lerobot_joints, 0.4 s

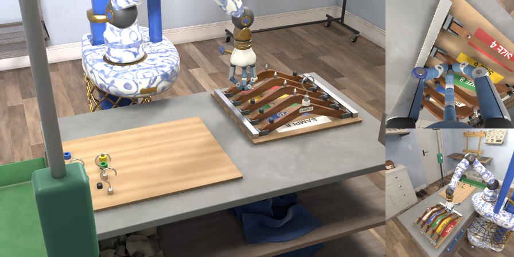R joints -26 39 36 112 -34 38 -8, 309 362 82, -1 5 -100, -1 100 5, 11, tips 0 -12 146, 13 7 146, -12 6 146. Torso joints 479. Base. Camera 1873 -360 921, -82 28 -51, 33 94 -2
{"j1.pos": -25.8, "j2.pos": 39.5, "j3.pos": 36.1, "j4.pos": 111.7, "j5.pos": -34.0, "j6.pos": 37.8, "j7.pos": -8.1, "grip.pos": 8, "thumb_x.pos": 0.0, "thumb_y.pos": -12.4, "thumb_z.pos": 145.8, "index_x.pos": 12.5, "index_y.pos": 7.4, "index_z.pos": 146.1, "middle_x.pos": -11.7, "middle_y.pos": 6.5, "middle_z.pos": 146.2, "t1.pos": 479.4, "forward.pos": 0.0, "left.pos": 0.0, "turn_left.pos": 0.0}

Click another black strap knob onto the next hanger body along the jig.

{"j1.pos": -26.2, "j2.pos": 40.8, "j3.pos": 35.8, "j4.pos": 110.4, "j5.pos": -34.0, "j6.pos": 38.9, "j7.pos": -8.4, "grip.pos": 0, "thumb_x.pos": 0.0, "thumb_y.pos": -5.0, "thumb_z.pos": 142.6, "index_x.pos": 2.8, "index_y.pos": 1.2, "index_z.pos": 140.9, "middle_x.pos": -1.5, "middle_y.pos": 1.6, "middle_z.pos": 141.1, "t1.pos": 479.4, "forward.pos": -0.1, "left.pos": 0.1, "turn_left.pos": 0.0}
